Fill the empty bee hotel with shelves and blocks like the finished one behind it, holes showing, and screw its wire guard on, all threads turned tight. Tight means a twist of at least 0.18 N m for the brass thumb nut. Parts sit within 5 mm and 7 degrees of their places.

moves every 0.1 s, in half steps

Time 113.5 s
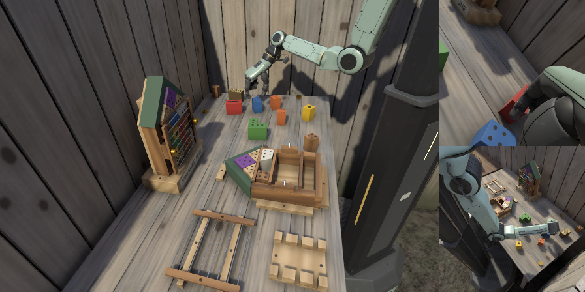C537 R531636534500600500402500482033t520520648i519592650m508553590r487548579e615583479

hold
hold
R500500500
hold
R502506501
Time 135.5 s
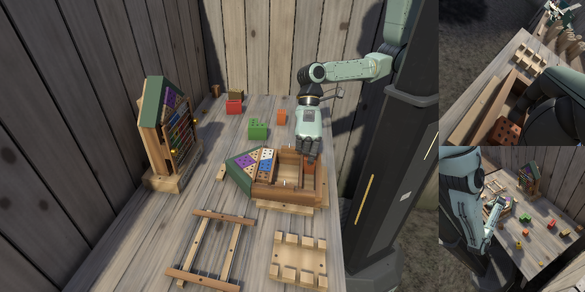C537 R562638414500600499472499404025t520525649i520586650m508554576r487552568e646582473

Rt499498500i499503500m500499510r500499506
Rm500499508r500499507
Rm499500506r500498505
Rr500498505
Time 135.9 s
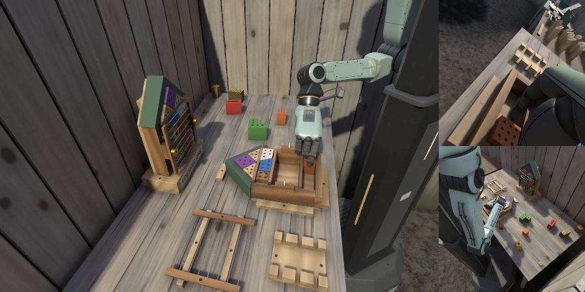C537 R562638414500600499472499404028t520523649i519589650m508552586r487550576e646582473

hold
Rm500501501
R500498500
R500484500
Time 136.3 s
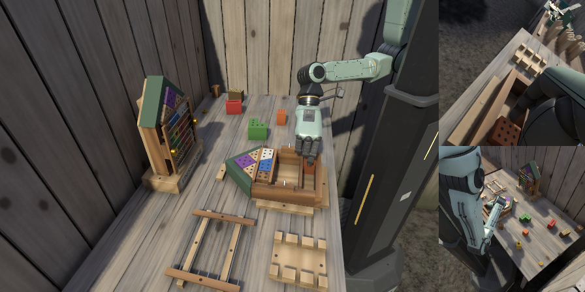C537 R562638414500600499472499404029t520523649i520589650m508552589r487548579e646582473

R497470500500502500500m500500501
R486464505500504500500
R469464512500508500500
R444466521500514500500
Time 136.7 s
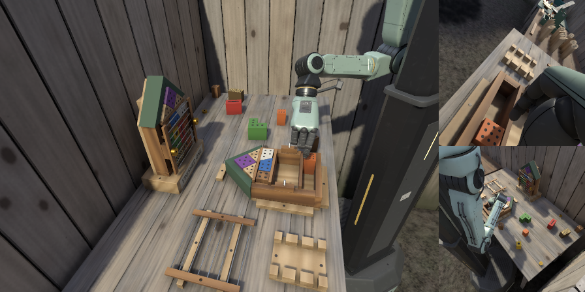C537 R557630415500600499467499406028t520523649i520589650m508552589r487548579e645583471

R423468530500518500500
R411468543500524500500
R409466555502528501500
R415464567502530501500
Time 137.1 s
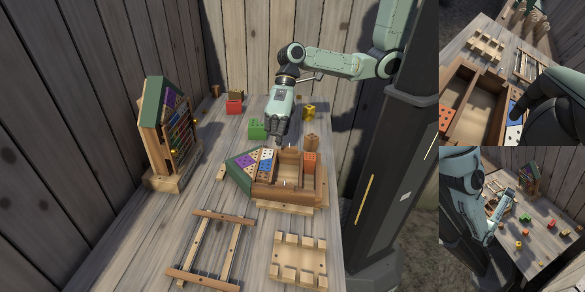C537 R537623426500600498450498413028t520523649i520589650m508552589r487548579e633584467

R424464578503532500500
R439464589503532500500
R454466598502534501500
R472468604502534501500
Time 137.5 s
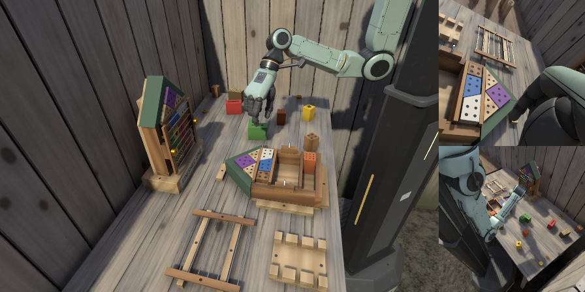C537 R525616443500600498432499426028t520523649i520589650m508552589r487548579e625585466

R487468608503532500500
R503468610503530500500
R514472605503528500500
R520478590503524500500
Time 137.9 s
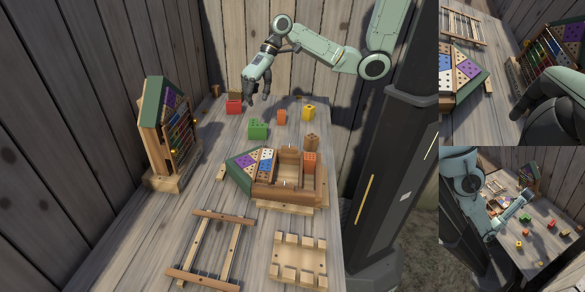C537 R525608469499600499416499446028t520523649i520589650m508552589r487548579e624585466

R522482574503518500500
R519488552503512500500
R513494532503508500500
R508498516
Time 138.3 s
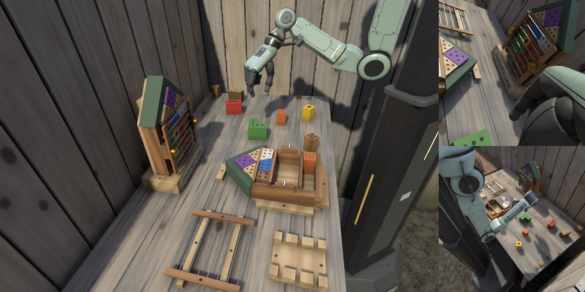C537 R529606479499600500412499453028t520523649i520589650m508552589r487548579e625585466

hold
hold
hold
R500504500
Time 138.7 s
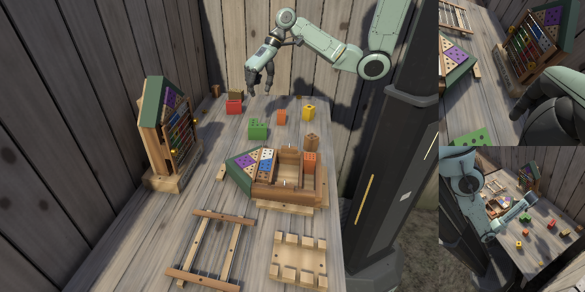C537 R529606479499600500412499453028t520523649i520589650m508552589r487548579e625585466

R500516500e500516500
R500534500e500534500
R500546500e501542498
R500550500e504540498
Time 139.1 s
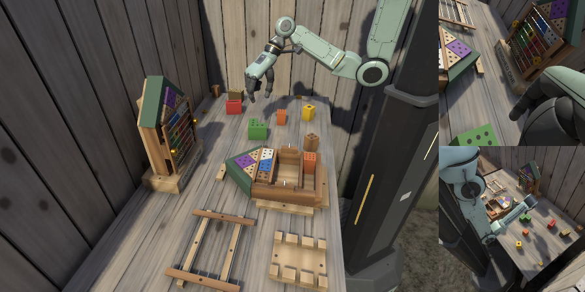C537 R529614480499600500412499453028t520523649i520589650m508552589r487548579e625590466

R500544500e503540500
R501540498e500540500
R500536500e499540502
R500528500e495540504
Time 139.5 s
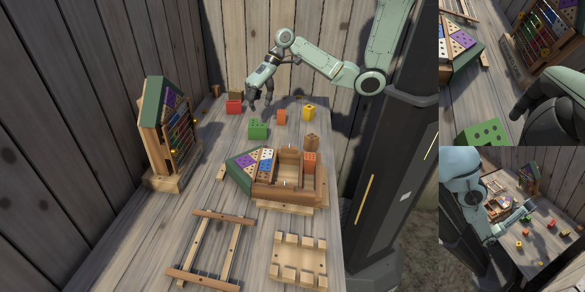C537 R529622479499600500412499453028t520523649i520589650m508552589r487548579e625599466

Re495524504
hold
hold
hold
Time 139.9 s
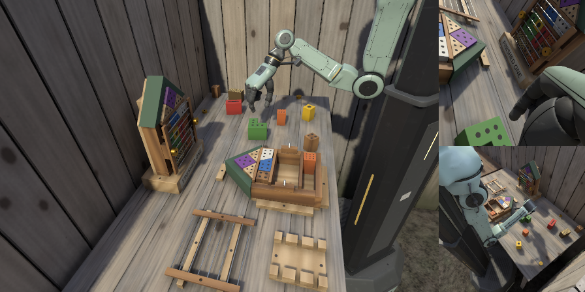C537 R529623479499600500412499453028t520523649i520589650m508552589r487548579e625602466

hold
R496502515500506500500t500498500i500502500
R492504534500512500500t500495500i500505500
R487506558500518500500t500491500i500509500
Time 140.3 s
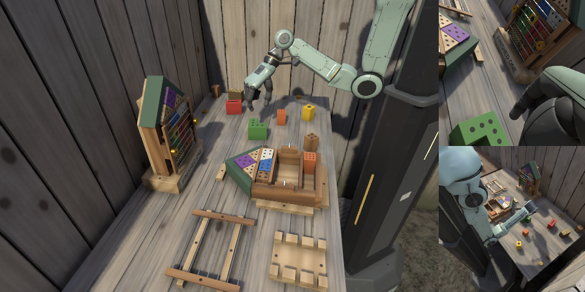C537 R527624484499600500409499459033t519520649i520592650m508552590r487548579e624602466

R483510577500524500500t500489500i500510500
R477512598500530500500t500489500i500511500
R475512611501534498500t500489500i500511500
R474512615501536498500t500489500i500511500
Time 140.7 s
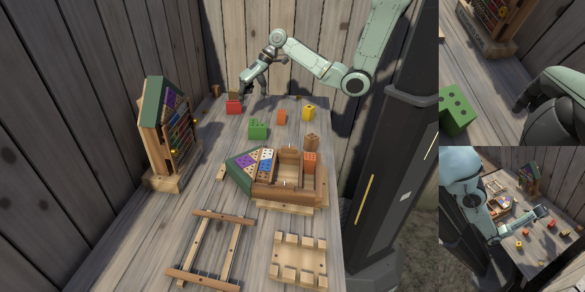C537 R522627506500600499402500481053t520507649i520606650m508552590r487548579e617602471

R473512617503538500500
R473512617503538500500
R473512617502538501500
R473512617502538501500
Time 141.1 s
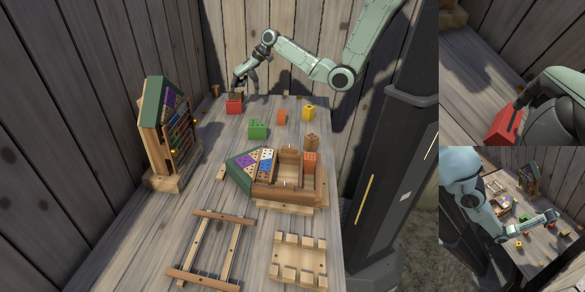C537 R517629529500600499400500506062t519501649i520611650m508552590r487548579e609600480

R473512617503538500500
R474514615503538500500
R475516611503536500500
R479516599503532500500
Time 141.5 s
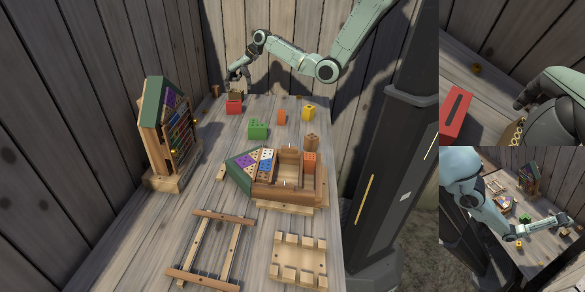C537 R510633557501600499407501536062t519501649i520612650m508552590r487548579e600596491

R482516581504526501500
R488520553503518502500
R492520527502510501500
R496512509
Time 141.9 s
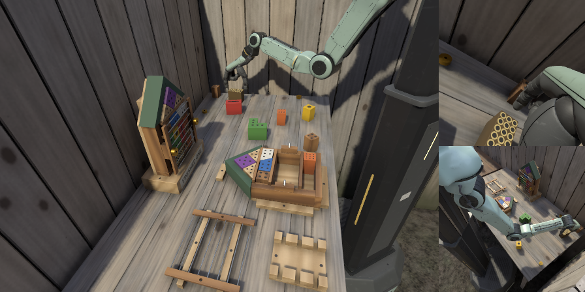C537 R507637567500600499411501546062t519501649i520612650m508552590r487548579e596593497

hold
hold
hold
R500504500
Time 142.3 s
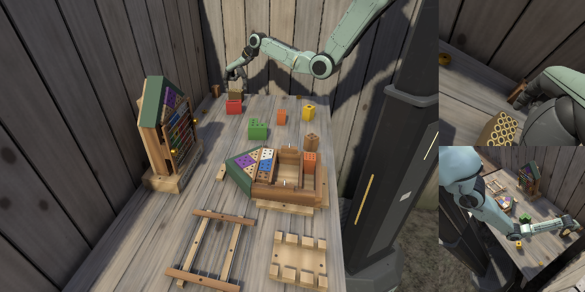C537 R507637567500600500411500546062t519501649i520612650m508552590r487548579e596593497

R501510498
R501518498
R500524500
R500522500
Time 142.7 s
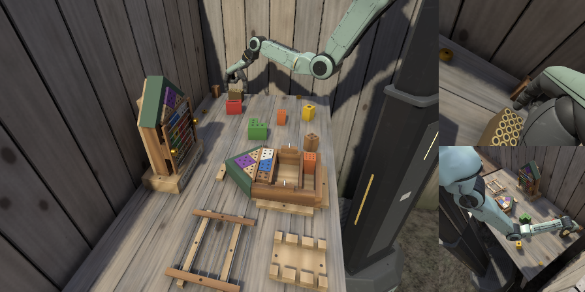C537 R507640567500600500411501546062t519501649i520612650m508552590r487548579e596593496

R500518500
R500510500
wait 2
Rt500502500
Rt500506500i500496500
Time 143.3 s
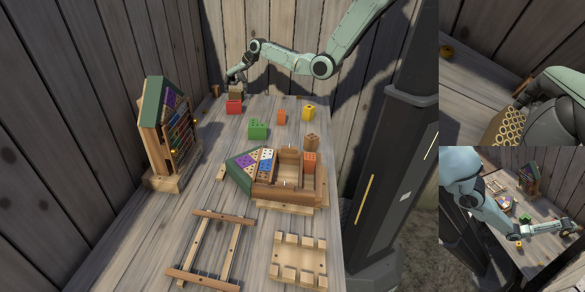C537 R507643567500600500411500546061t519502649i520612650m508552590r487548579e596593496

hold
Rt500505500
Rt500505500i500497500
Rt500505500i500496500
Rt500505500
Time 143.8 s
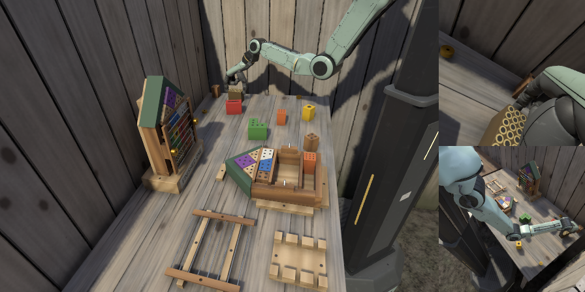C537 R507643567500600500411500546051t519509649i520606650m508552590r487548579e596593496

Rt500504500i500496500
Rt500505500i500496500m500500499
Rt501514500i501486500m500500497r500500497
Rt501524498i502476499m500500496r500500496
Rt501526497i502474498m500500496
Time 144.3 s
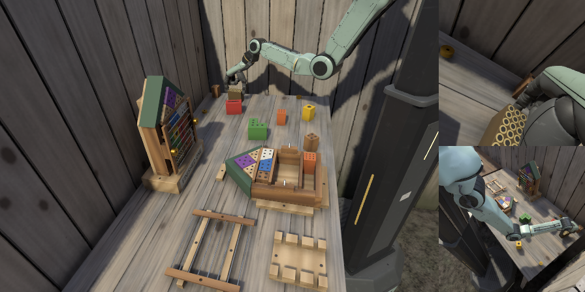C537 R507643567500600500411500546047t519512649i520604650m508552586r487548576e596593496

Rt501527497i502473498m500500496r500500497
Rm500500496r500500497
Rm500500496r500500497
Rm500500496r500501497
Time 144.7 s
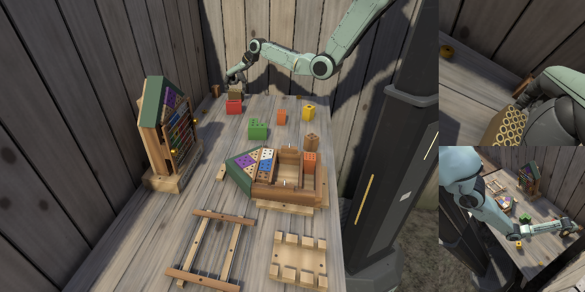C537 R507643567500600500411500546047t519512649i519604650m508553581r487548573e596593496

Rm500500496r500501497
R500498500
R501484498m500501497r500501497
R501466496
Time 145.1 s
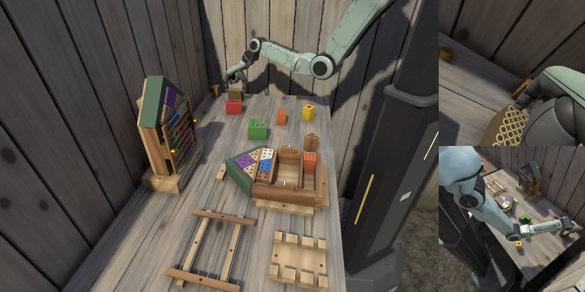C537 R507641567500600500411500546047t519512649i519603650m508553577r487550569e596593496

R504444485500496500500
R507428468500490500500m500501499r500502499
R514424441500484500500
R522430414500476500500
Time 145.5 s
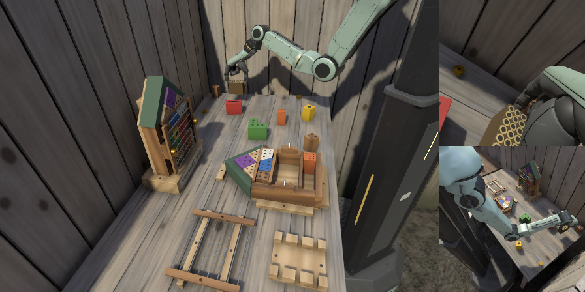C537 R510626557500600501408500538048t519512649i519603650m508554576r487552568e598594493

R527442398498470499500
R530454390498468499500
R529468387498468499500
R529476384497468498500
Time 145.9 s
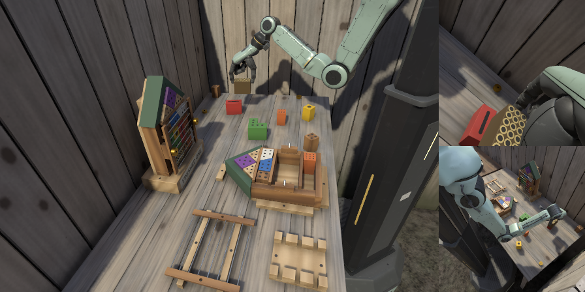C537 R516616533500600502401499516048t519512649i519603650m508554576r487552568e604598484

R530480383497466498500
R530484380498464499500
R530490380498466499500
R531492381497466498500
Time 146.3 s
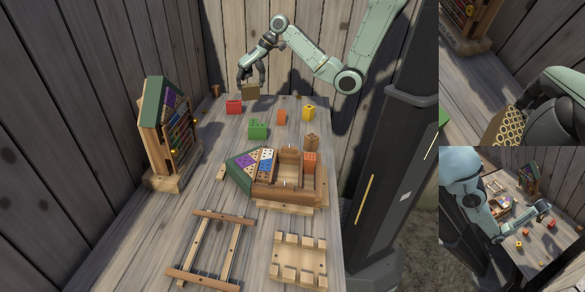C537 R523613508500600502400500490048t519512649i519603650m508554576r487552568e612601475

R531494381497464498500
R530496383497466500500
R530498380497466500500
R531500378497466498500
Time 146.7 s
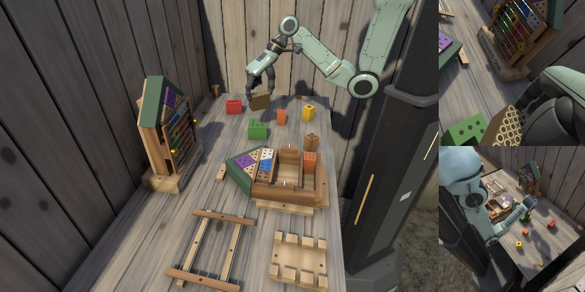C537 R530612482500600502406501465048t519512649i519603650m508554576r487552568e621602468

R532502380497466498500
R531502381497464500500
R531502381497464500500
R531504381498466499500
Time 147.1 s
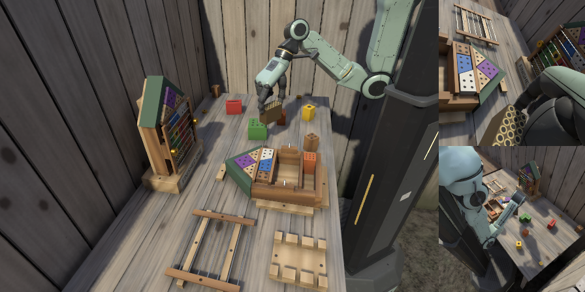C537 R537613456500600502418501442048t519512649i519603650m508554576r487552568e629602465

R530504380497466498500
R530504380496466499500
R531506381496466499500
R531508381497466500500
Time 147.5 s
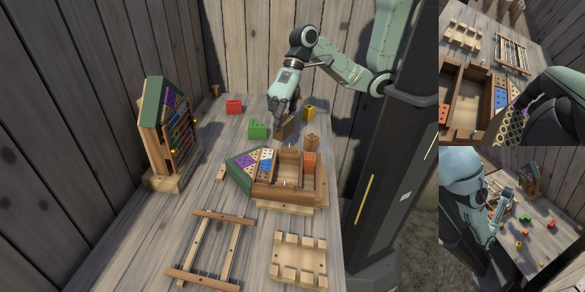C537 R544614430500600502435502424048t519512649i519603650m508554576r487552568e632602466

R531510381497464500500
R531510381496466499500
R528514382496466499500
R528518386498466499500t503527496
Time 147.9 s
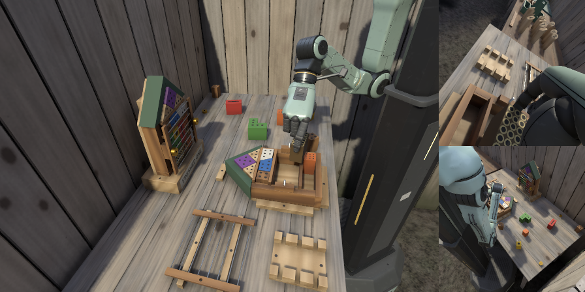C537 R551617405500600502457502410048t519512649i519603650m508554576r487552568e627602466

R525524399498472499500
R523528420496478499500
R515530449496486499500
R508528476497492500500
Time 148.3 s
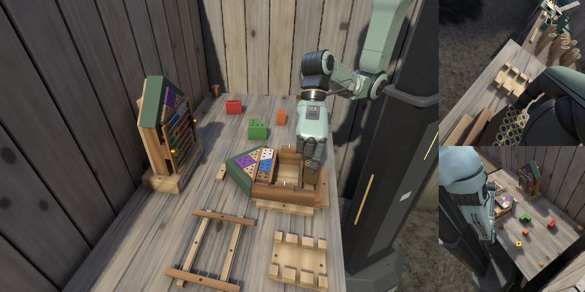C537 R555622391500600502470502405048t520512649i519604650m508554576r487552568e623602464

R503516492
hold
R500502500498500499500
hold
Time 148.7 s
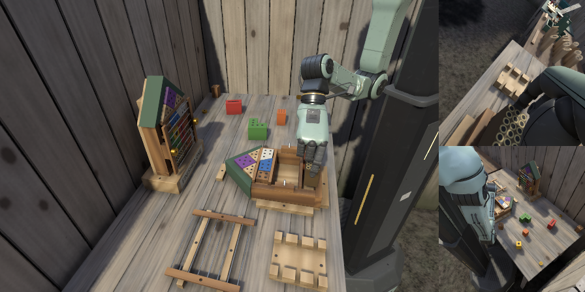C537 R555624390500600501471501404048t520512649i519604650m508554576r487552568e624602464

hold
R499500502
R498502503500498500500
R498502503t501526497
R499502502
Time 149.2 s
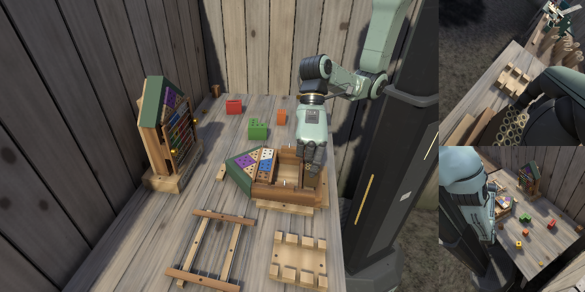C537 R555624390500600501472501404048t520512649i519604650m508554576r487552568e623602464

R500502500
R500502500
R499506502
R498508503
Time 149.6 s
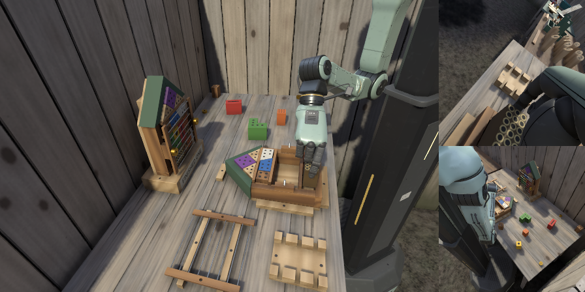C537 R555625390500600501472501404048t520512649i519604650m508554576r487552568e624602464

R498510503
R499510502
R500510500
R500510500
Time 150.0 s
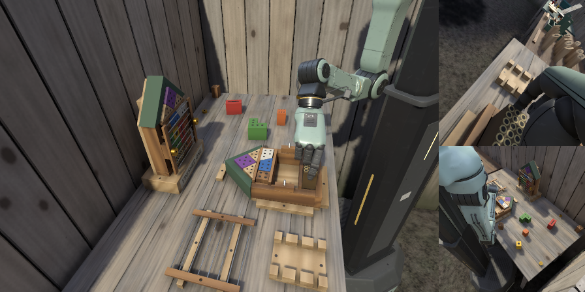C537 R555627390500600501472501404048t520512649i519604650m508554576r487552568e624602465

R500510500
R500508500
R500506500
hold
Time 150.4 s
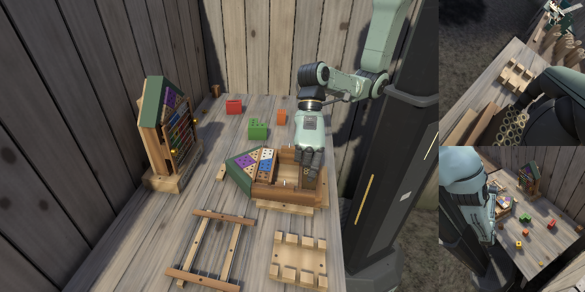C537 R554629390500600501472501404048t520512649i519604650m508554576r487552568e625602465

hold
R500510500
R501522498
R501532498t500526497
